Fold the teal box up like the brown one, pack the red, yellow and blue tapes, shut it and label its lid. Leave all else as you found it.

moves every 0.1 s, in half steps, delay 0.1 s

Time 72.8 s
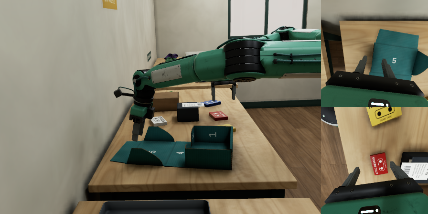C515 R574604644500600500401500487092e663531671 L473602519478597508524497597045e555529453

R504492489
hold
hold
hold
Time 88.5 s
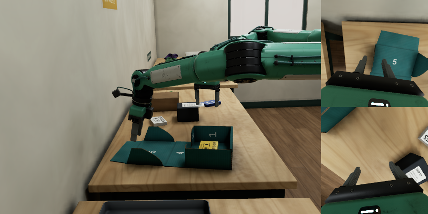C515 R551602616500600500417500556088e630529664 L472602518478597508522497597045e555529454

R516500602500514500500e544504523
R513500602502514499500e540500519
R513498602503514500500e534502515
R513498602503514500500e529502512
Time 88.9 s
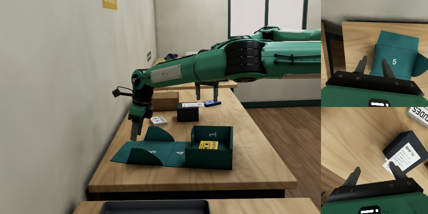C515 R553602636500600499423501563088e641530669 L472601518478597508522497597045e555529454

R513498602500514500500
R515500600500514500500
R515500600500514500500
R516498602503514500500
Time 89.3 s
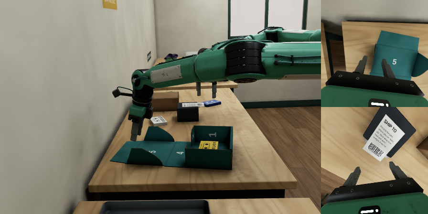C515 R556603661500600499430501572088e648531672 L472602518478597508522497597045e555529454

R513498602503512500500e506498500
R513498602501512502500
R513498602500514500500
R515498600500514500500
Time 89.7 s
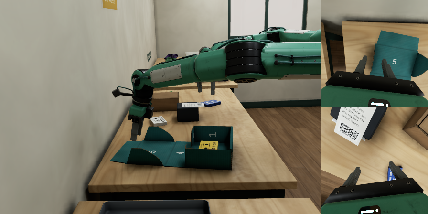C515 R559603684500600500438500578088e651532673 L472602518478597508522497597045e555529454

R515498600503514500500
R515498600503514500500
R514498593501512502500e457508487
R508500556500508500500
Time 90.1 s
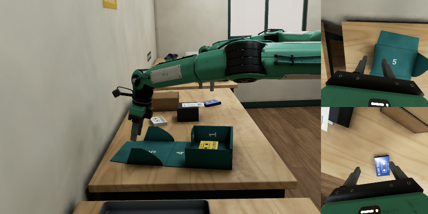C515 R561603704500600500445500584088e648534672 L472602518478597508522497597045e555529454

R504496517
R500496497503500500500
R502496496
hold
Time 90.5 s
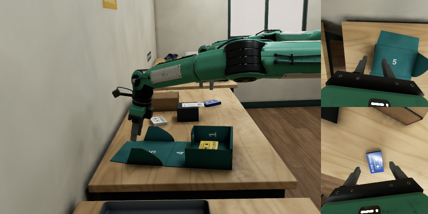C515 R563603714500600500450500586088e645534671 L472602518478597508522497597045e555529454

R504504499
R516534507
R529568515
R533582517
